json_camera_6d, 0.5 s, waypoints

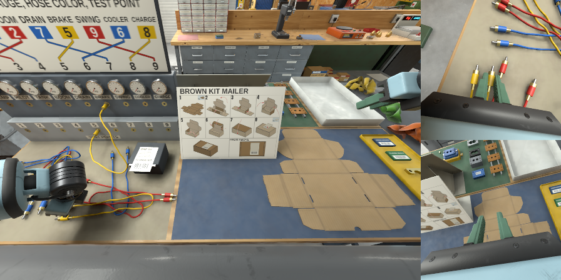R 442 -99 419, 0 14 99, 100 0 0, 27. L -482 221 505, -57 59 57, -7 -73 68, 14. Base. Head 0 47. Camera 547, 0 -68 -73
{"right": {"position": [0.442, -0.099, 0.419], "rotation": [0.002, -0.990, 0.138, 1.000, 0.002, 0.000], "gripper": 0.027}, "left": {"position": [-0.482, 0.221, 0.505], "rotation": [-0.820, -0.346, -0.455, -0.070, -0.729, 0.680], "gripper": 0.014}, "base": [0.000, 0.000, 0.000], "head": [0.001, 0.819]}

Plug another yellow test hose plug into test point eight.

{"right": {"position": [0.442, -0.099, 0.419], "rotation": [0.002, -0.991, 0.135, 1.000, 0.002, 0.000], "gripper": 0.027}, "left": {"position": [-0.391, 0.102, 0.411], "rotation": [-0.811, -0.565, -0.155, 0.352, -0.681, 0.643], "gripper": 0.000}, "base": [0.000, 0.000, 0.000], "head": [0.000, 0.818]}
